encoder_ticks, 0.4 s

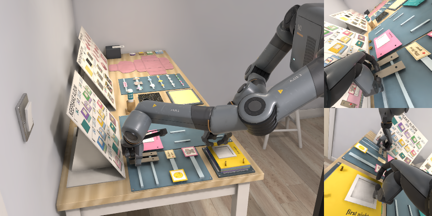R joints 22 28 -74 118 -11 -87 79, 406 33 38, 5 1 -100, 100 7 5, 4, tips 17 32 107, 25 60 109, 6 43 75, -13 40 66. L joints 51 24 -42 52 77 -57 -48, 688 102 11, 0 0 -100, -42 91 1, 7, tips 17 -29 108, 25 -61 109, 6 -44 72, -13 -41 64. Torso joints 690. Base. Camera 515 1028 649, 7 -90 -42, -100 -6 -3
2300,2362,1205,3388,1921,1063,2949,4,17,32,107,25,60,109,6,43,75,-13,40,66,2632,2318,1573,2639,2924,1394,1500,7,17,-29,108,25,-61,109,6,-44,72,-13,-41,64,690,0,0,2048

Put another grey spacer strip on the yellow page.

2367,2398,1306,3301,2048,1160,2882,4,17,31,107,25,60,109,6,44,74,-13,40,67,2550,2422,1581,2890,2879,1359,1636,0,21,-53,95,23,-39,95,6,-44,67,-13,-41,59,690,0,0,2048
